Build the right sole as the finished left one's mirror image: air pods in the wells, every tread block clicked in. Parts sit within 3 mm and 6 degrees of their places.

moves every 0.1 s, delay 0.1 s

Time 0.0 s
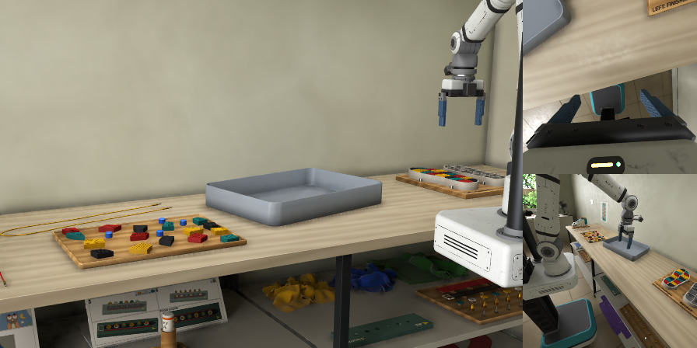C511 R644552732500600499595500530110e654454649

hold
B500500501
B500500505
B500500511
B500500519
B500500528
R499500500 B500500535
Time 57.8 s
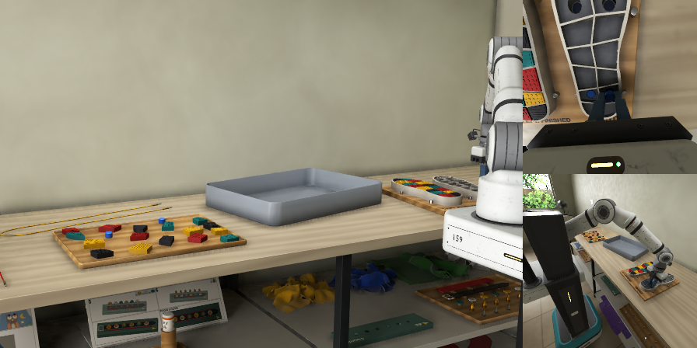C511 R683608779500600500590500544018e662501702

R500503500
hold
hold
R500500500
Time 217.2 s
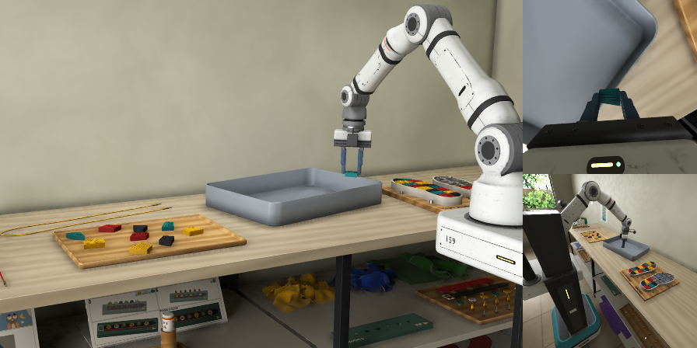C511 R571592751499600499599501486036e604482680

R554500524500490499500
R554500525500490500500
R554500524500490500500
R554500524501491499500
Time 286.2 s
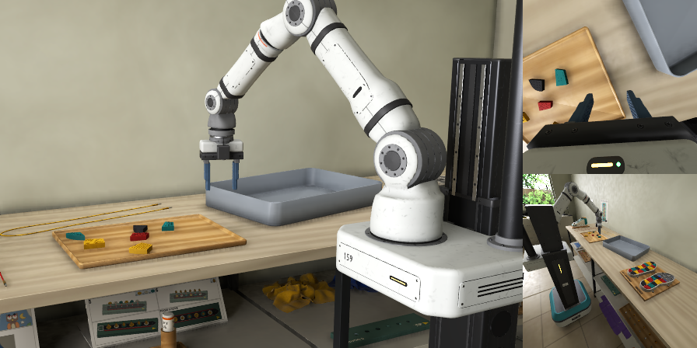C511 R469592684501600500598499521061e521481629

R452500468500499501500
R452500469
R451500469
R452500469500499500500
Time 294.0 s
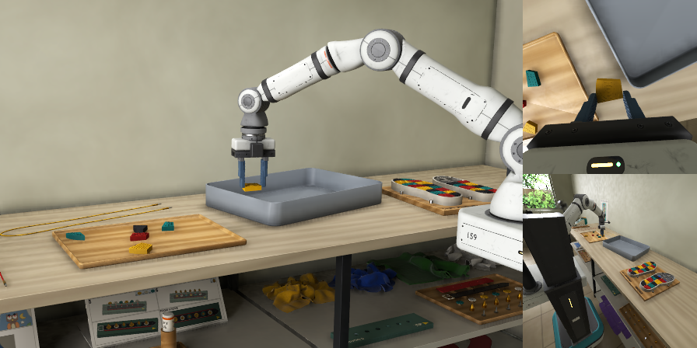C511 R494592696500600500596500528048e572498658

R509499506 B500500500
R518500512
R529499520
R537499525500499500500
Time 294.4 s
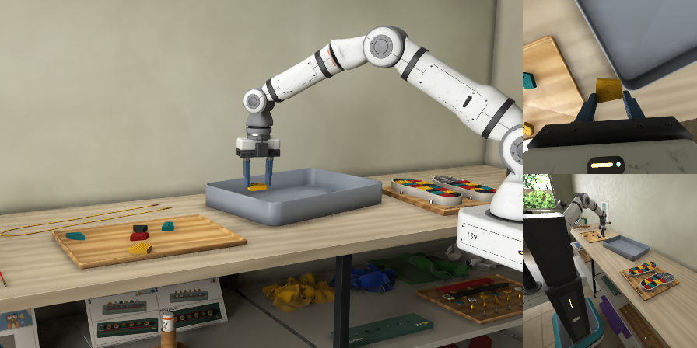C511 R501592700500600500596500528048e576495660

R543499529
R546500532
R547500532500499499500
R548500532
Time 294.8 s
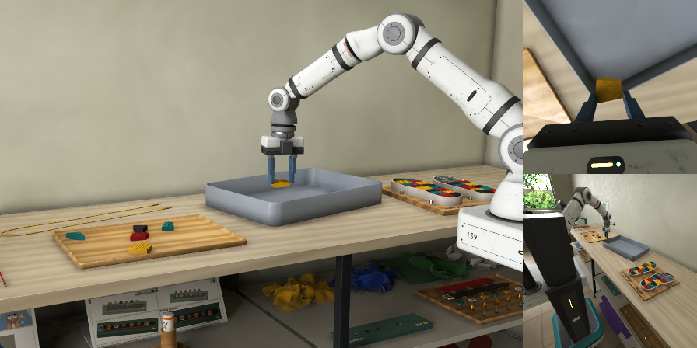C511 R519592712500600499596500529048e586487666

R548499532501498500500
R548499533
R547500533
R547500532500499499500
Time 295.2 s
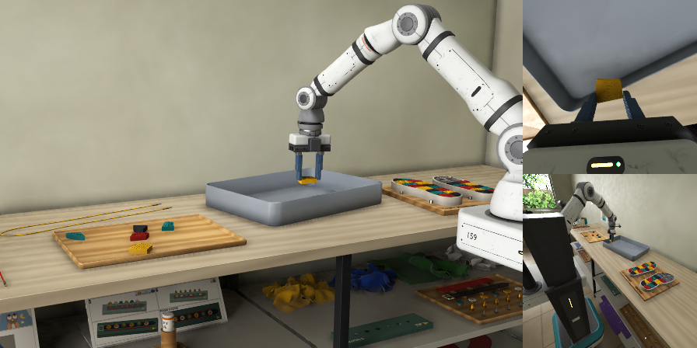C511 R537592724499600500595501531048e594483670

R547500532
R548500532500499499500
R547500533500499500500
R547499532500498500500
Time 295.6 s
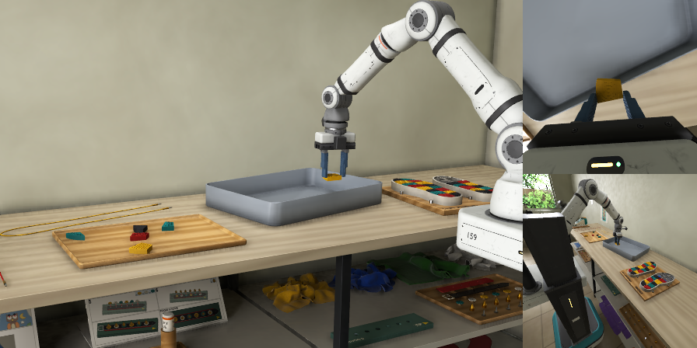C511 R556592737500600500595500532048e603480676

R547499532
R547500532501499499500
R547500533501499499500
R547500533
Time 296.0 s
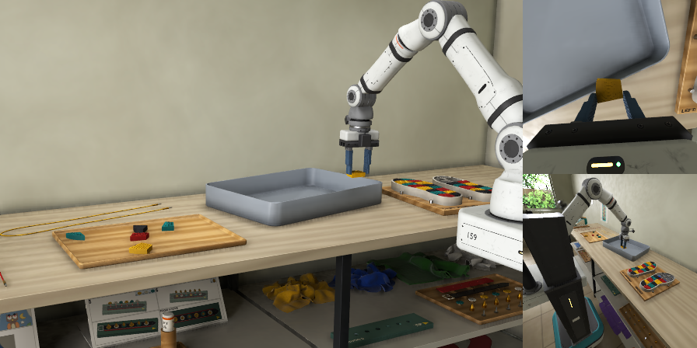C511 R576592749500600500594500534048e613480682

R548500532500499500500
R548500532500499500500
R547500532500498500500
R547500532
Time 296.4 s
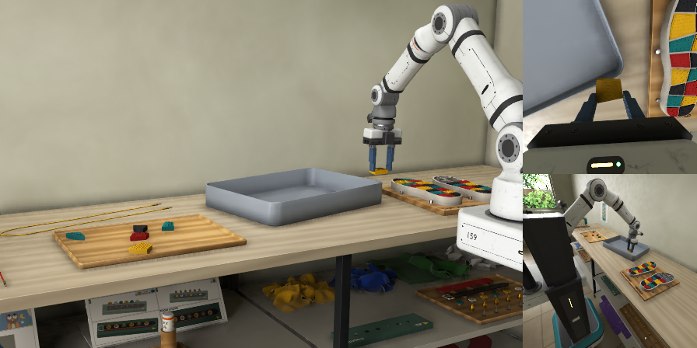C511 R595592763499600500593501536048e622481689

R547500532501499499500
R547500532501499499500
R547500532
R547500532500499500500
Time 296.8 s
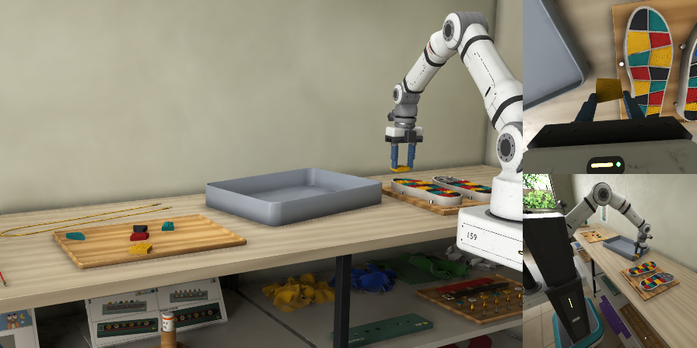C511 R615592776500600500593500537048e631486696

R548499532500498500500
R547500532
R547501532501499499500
R547502532501499499500
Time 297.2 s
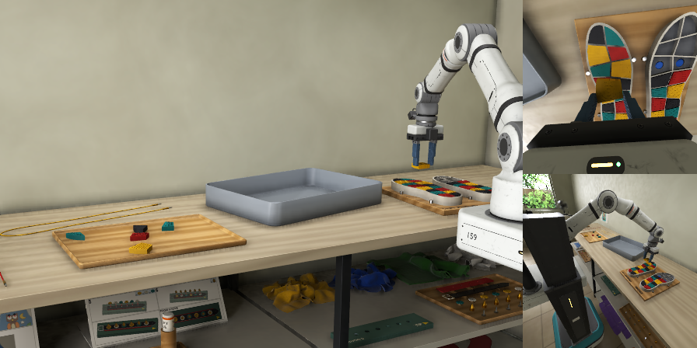C511 R635592789499600499592501539048e641493704

R547506532
R544511531500499500500
R536518526
R527521519501499500500
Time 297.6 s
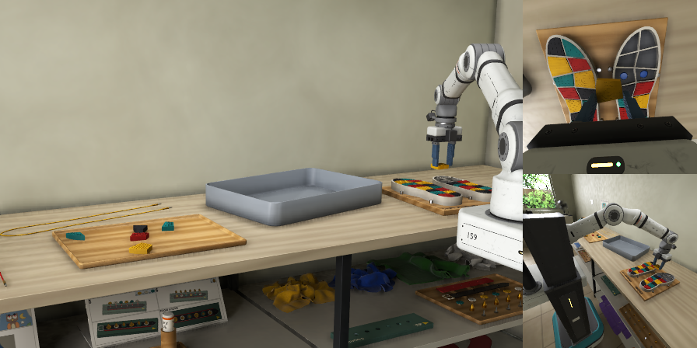C511 R654595801500600499591501541048e650506712

R516520511
R508517505501499500500
R502512502
R501508501
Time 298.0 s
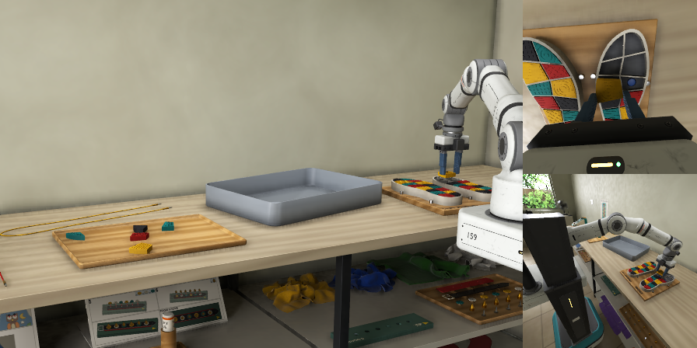C511 R660604805499600500591500542048e654517716

R500503500
hold
hold
hold
R500502499
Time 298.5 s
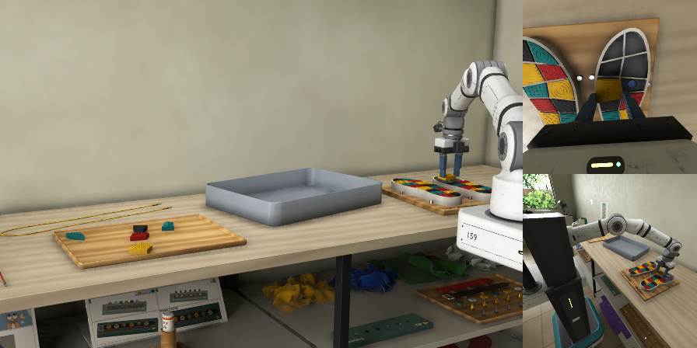C511 R660605805500600500591500542048e654517717

R499504499
R499505499
R499505500
R500506500
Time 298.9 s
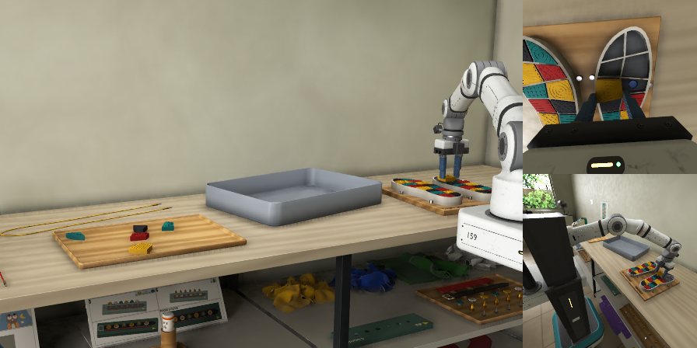C511 R660606805500600500591500542049e654518717

R500506500
hold
hold
R500502500499500499500
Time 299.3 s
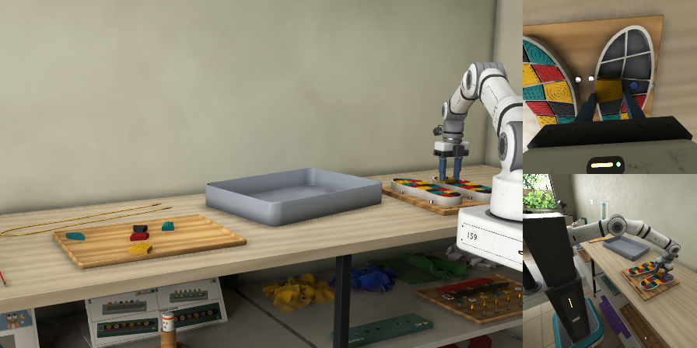C511 R660608805499600501591500542049e654518717

hold
hold
R500501500500500500510
R500501500500500500507
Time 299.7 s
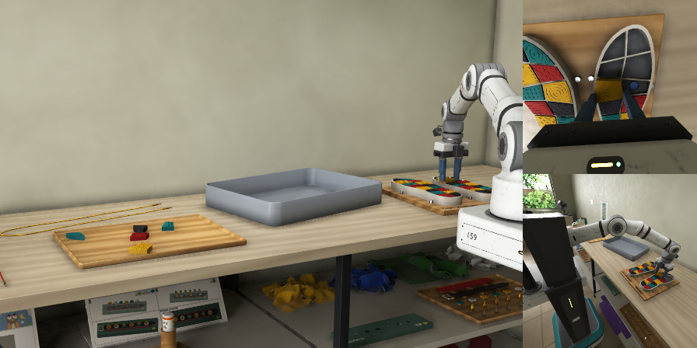C511 R660608805500600500591500542049e654519717

hold
hold
R499499501
R497498506
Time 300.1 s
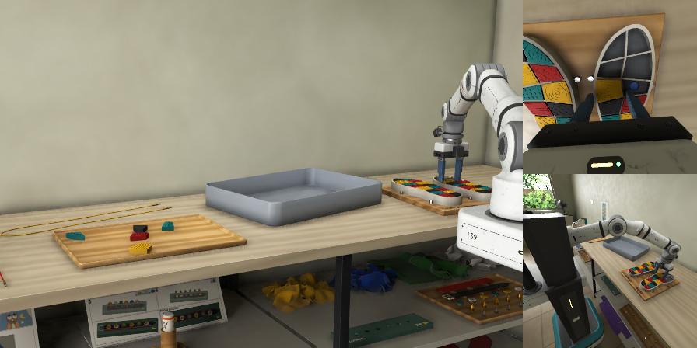C511 R660608805500600500591500542059e654519717

R495496509
R496497507
hold
hold
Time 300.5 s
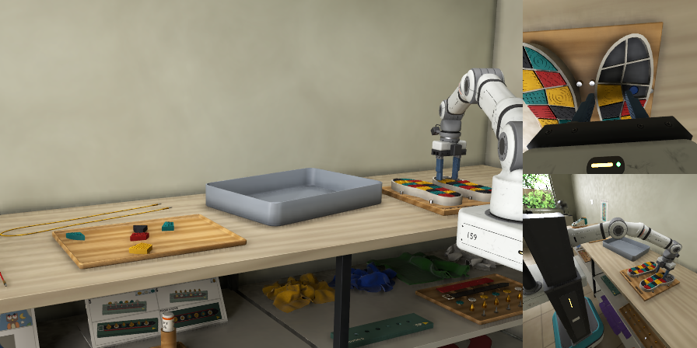C511 R658607808500600500591500542056e654523718

hold
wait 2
R499500500500500500460
R499500499500500500460
R499503499500500500460
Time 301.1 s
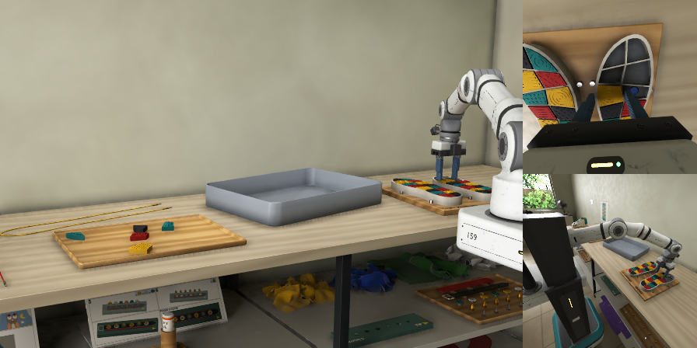C511 R658608808500600500591500542046e654523718

R499506500500500500467
R499511500
R500514500
R500515500
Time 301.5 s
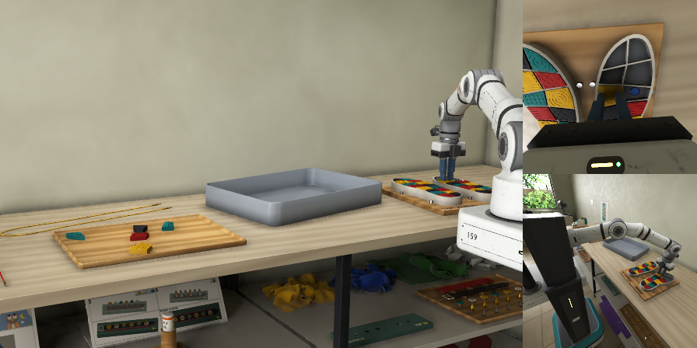C511 R658608808500600500591500542014e653524719

hold
hold
hold
hold
R499504500500500500540
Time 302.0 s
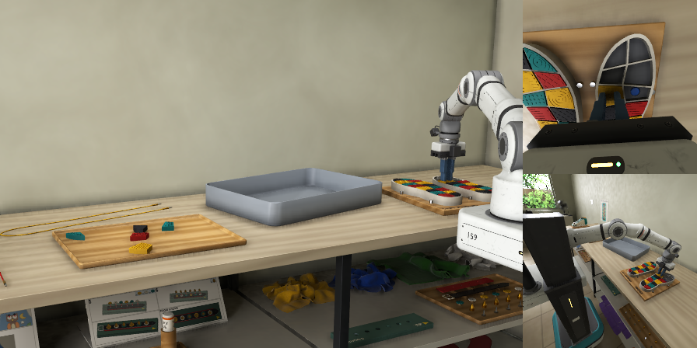C511 R658609808500600500591500542014e653524719

R498493499500499500540
R492476495500497500540
R485462491501494500540
R475463486501491500538
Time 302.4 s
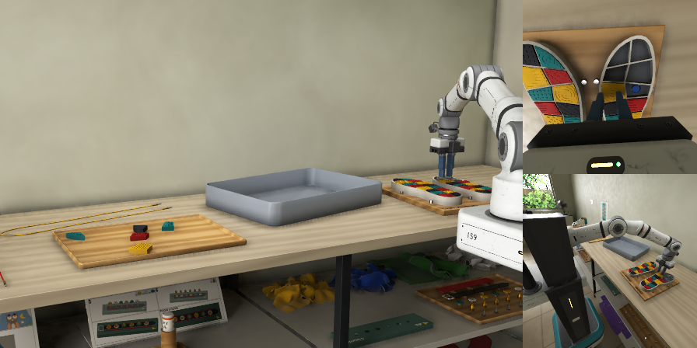C511 R656603806500600500590500545026e653520718

R468473482500488500500
R462482479499487500500
R463489479500488500500
R476496486500493500500
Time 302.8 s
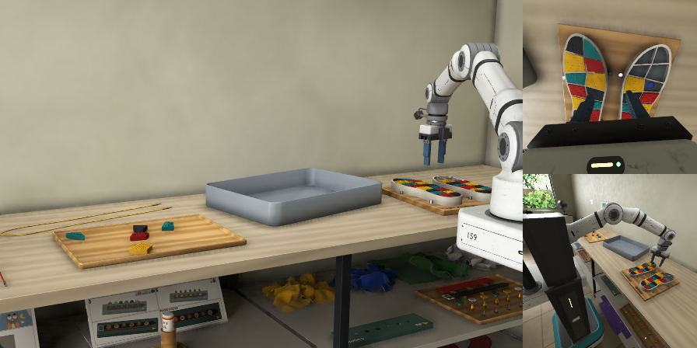C511 R641592798500600500580500560060e645503710

R491499494
hold
hold
hold
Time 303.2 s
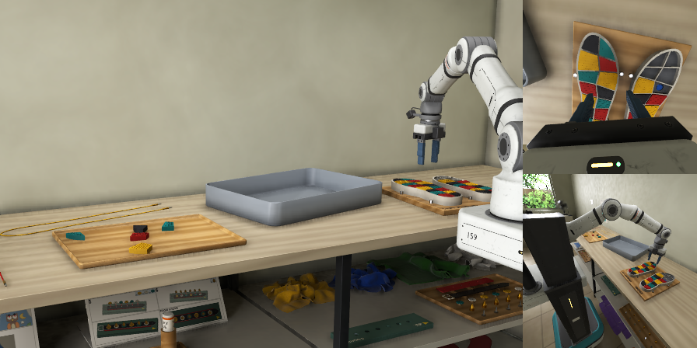C511 R638592797500600500579500562060e643501709

hold
R500500500
B506500500
B516500500
B527500501
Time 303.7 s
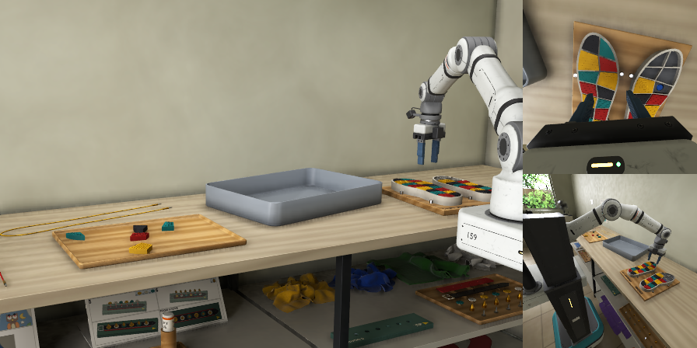C511 R638592796500600500579500562060e643501709

B537500501
B546500501
B553500501
B558500502
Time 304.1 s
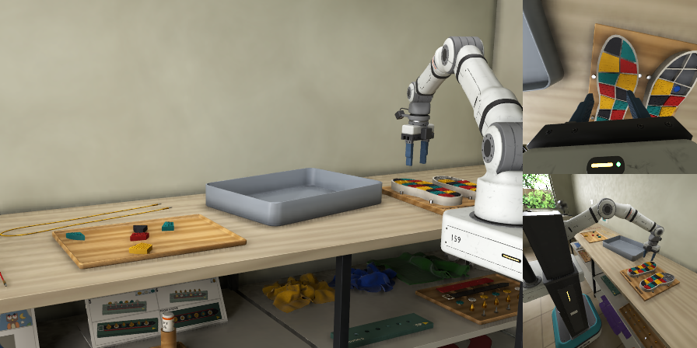C511 R625592790500600500579500562060e630501702

B559500502
B558500502
B554500503
B548501503
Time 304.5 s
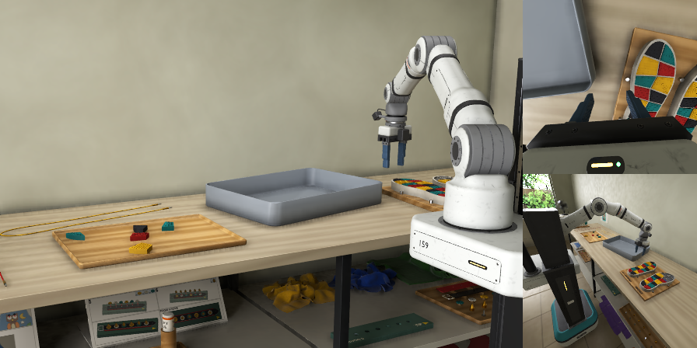C511 R604592778500600500579500562060e609501691

B539501503
B529501502
B517501501
hold
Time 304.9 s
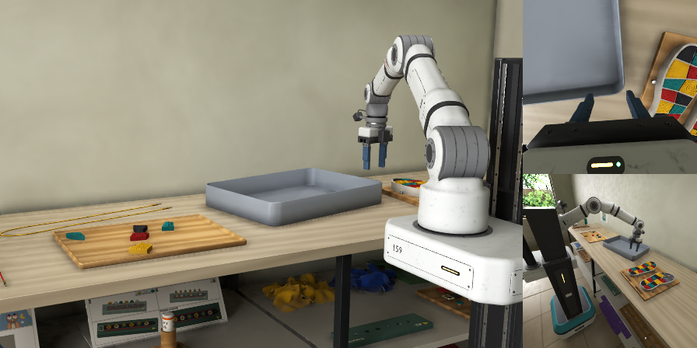C511 R589592770500600500578499562060e595501683

hold
hold
hold
hold
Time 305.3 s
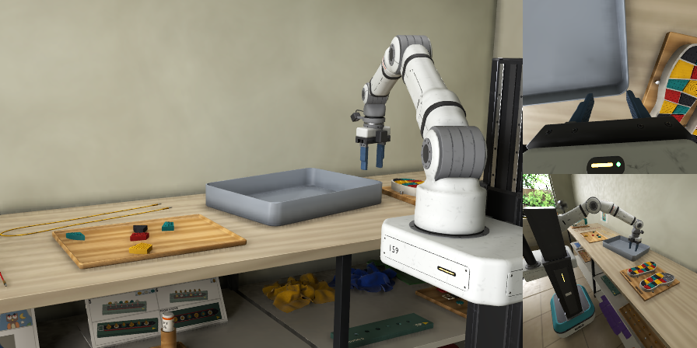C511 R587592769500600500578500562060e593501682

hold
R491500495 B500500500
R481500489500499500500
R469499482500497500500
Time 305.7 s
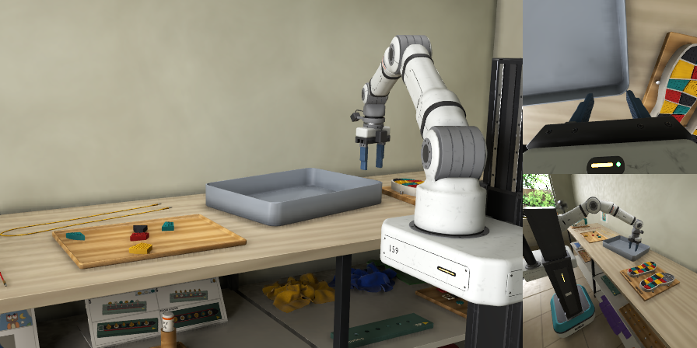C511 R585592768500600500578500562060e591500681

R461499478500494500500
R455500474500492500500
R451500472500490500500
R450499472500490500500
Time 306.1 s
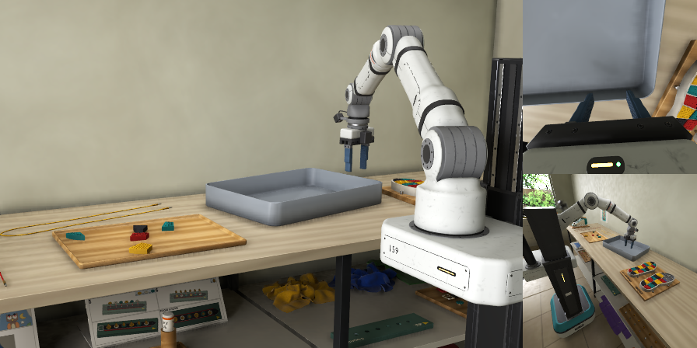C511 R571592760500600500573500568060e585495676

R451499472499490500500
R451500472499490501500
R450500471500489501500
R450500471500489500500
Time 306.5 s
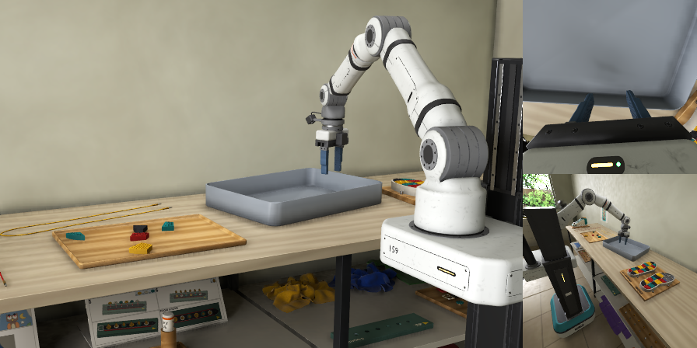C511 R548592748500600500561500579060e573489669

R450499471500489500500
R450500472500490500500
R451500472500490500500
R451500472499489500500
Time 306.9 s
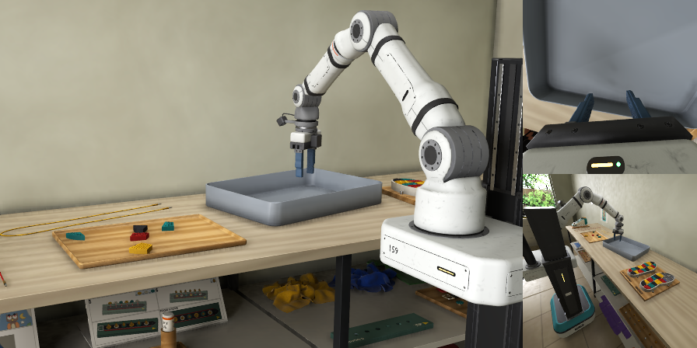C511 R530592738500600500550499587060e565487664

R450500472499489501500
R450500472500490501500
R451500471500490500500
R451500471500489500500
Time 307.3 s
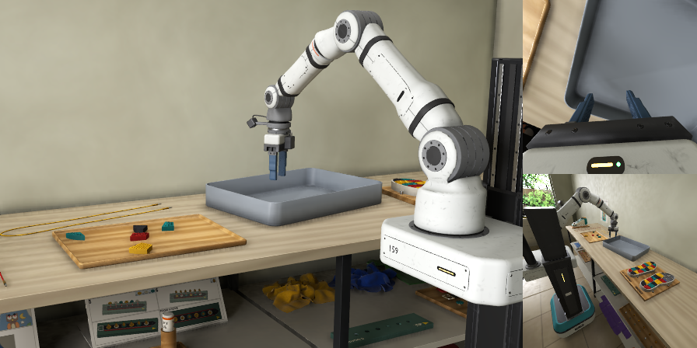C511 R510592726500600500537500593060e555488659

R450500472500489500500
R450500472500489501500
R450499472500490501500
R451500472499490500500
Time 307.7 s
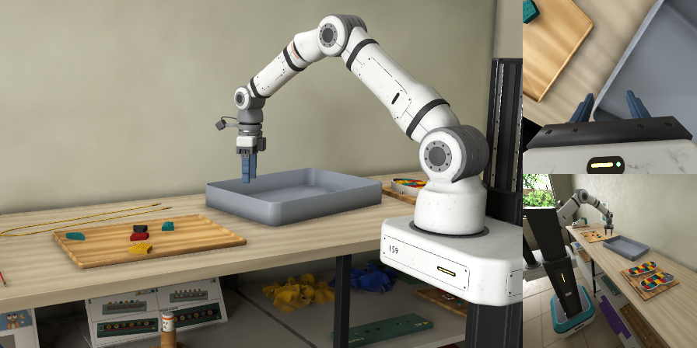C511 R489592715500600500522500598060e545491653

R451500472500490500500
R451500472500489500500
R450499471500489501500
R450502471500489501500
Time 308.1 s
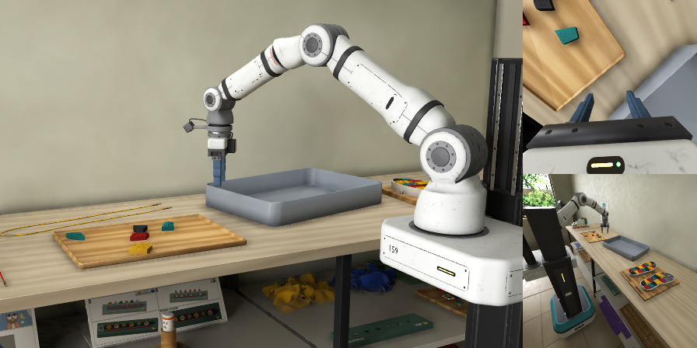C511 R469592704501600500507500600060e534497648

R451505472500490500500
R453511473500490500500
R455518475500490501500
R465524480500489501500
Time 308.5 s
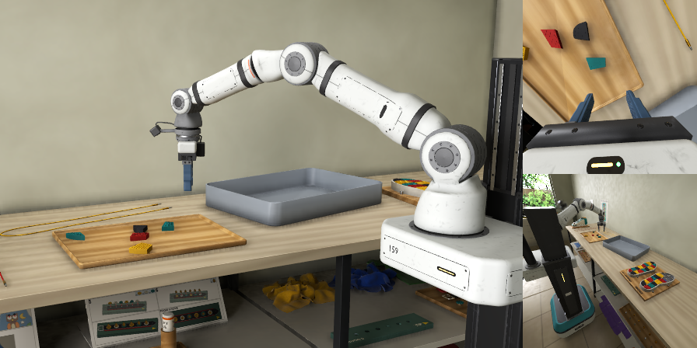C511 R446595691501600500490500600060e520513642

R476527486500490500500
R488524493500492500500
R494520497500494501500
R498513499500496501500
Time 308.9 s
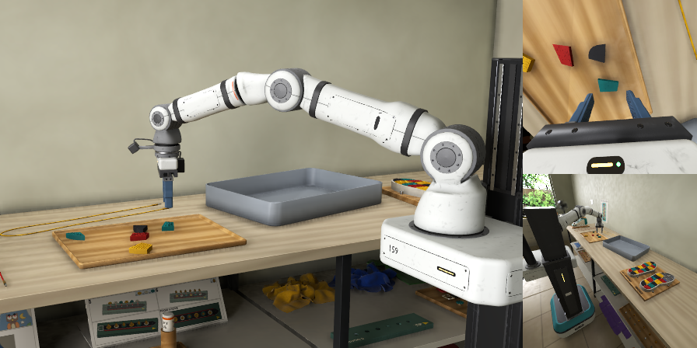C511 R437604686501600500479500598060e516522641

R500508500
hold
R500501500
hold
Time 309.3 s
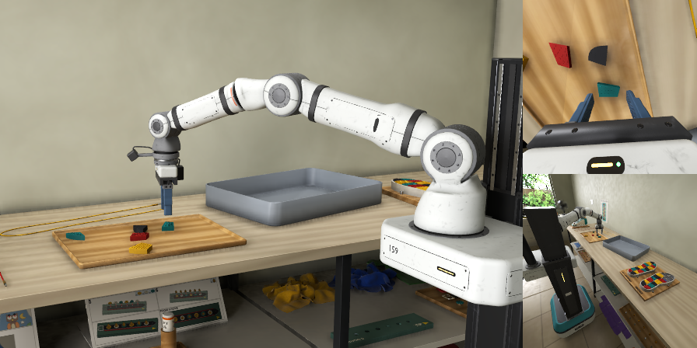C511 R437608686500600500475500597060e515524641

hold
R500508500
R501515500
R501520499
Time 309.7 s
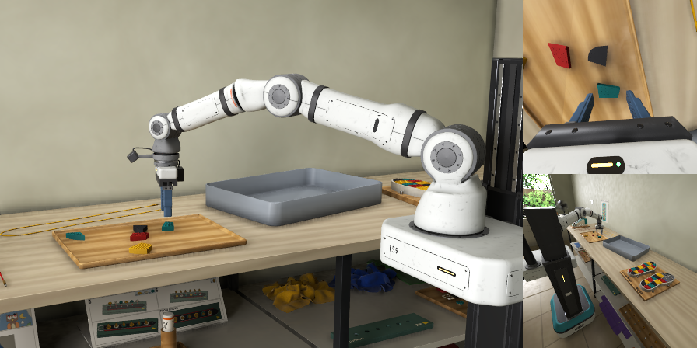C511 R437610686500600500475500597060e515525641

R501517499
R500513499
R500508500
hold
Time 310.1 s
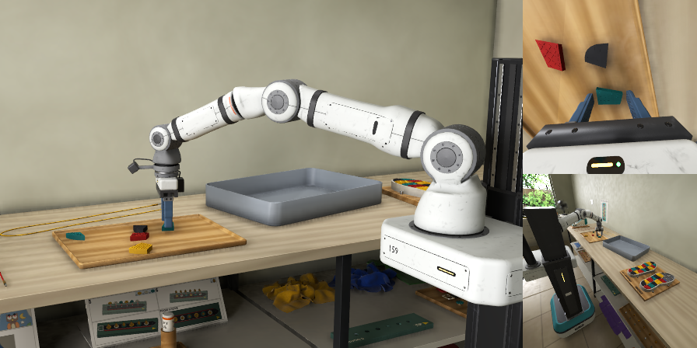C511 R437617686500600500475500597060e514529642

hold
R500500500
hold
R500500500499500500485
hold
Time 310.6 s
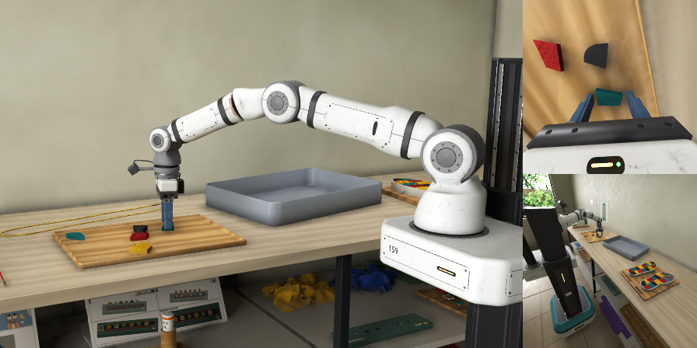C511 R437617686500600500475500597060e514529642

hold
hold
hold
R500500500500500500495
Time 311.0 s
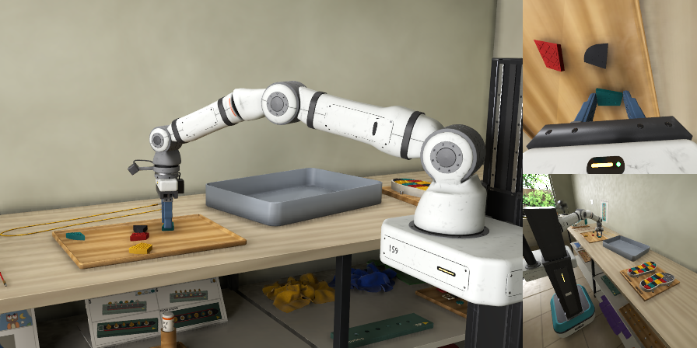C511 R437617686500600499475501597048e514529642

hold
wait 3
R501488500
R502476501500501500500
R507461504500503500500
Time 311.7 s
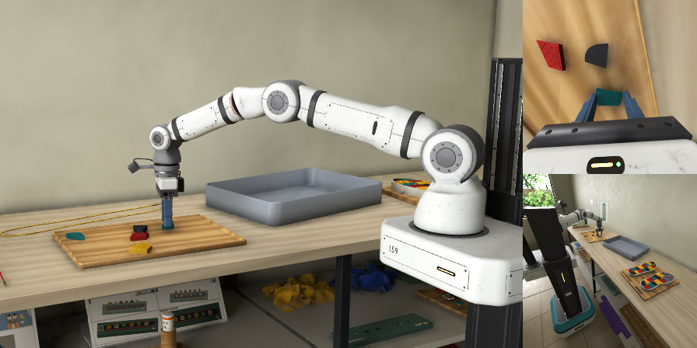C511 R437614686500600499475500597047e514528642

R513456508500506500500
R522456513500508500500
R531464517500510499500
R539476522500511499500
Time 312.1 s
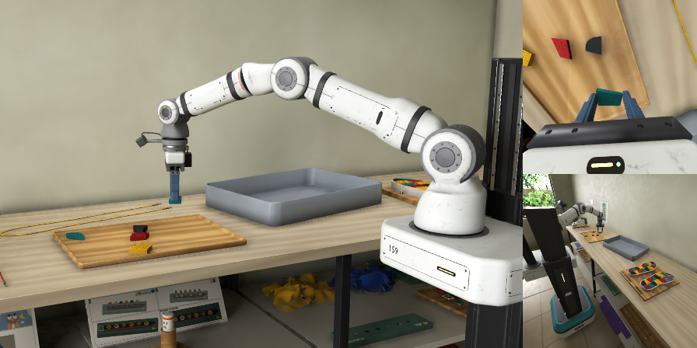C511 R446596690500600500486500599047e521511643

R540486523500511499500
R527494515500507500500
R511498506500503500500
hold
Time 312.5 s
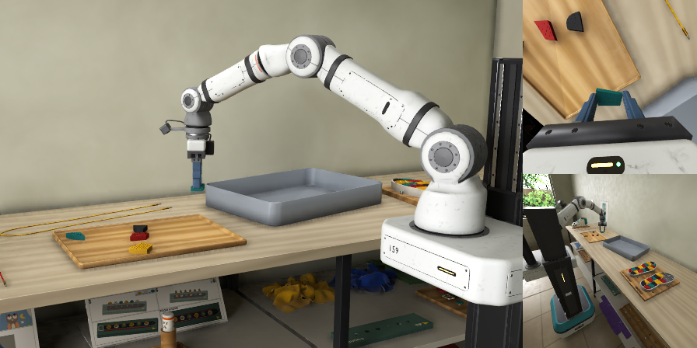C511 R457592697500600500496500600047e528502645

hold
hold
B495500500
B487500500
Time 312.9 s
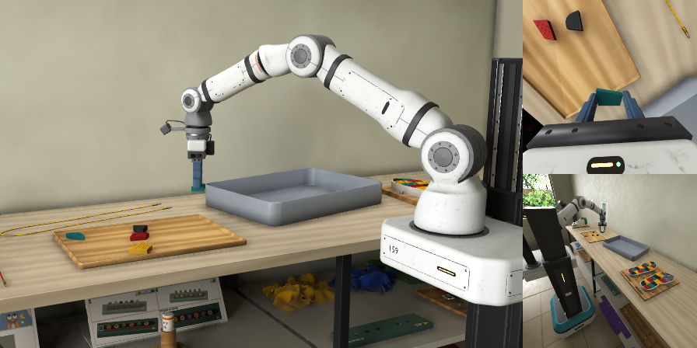C511 R457592697500600500497500600047e528502645

R501499501 B478500500
B469500500
B461500500
B454500500
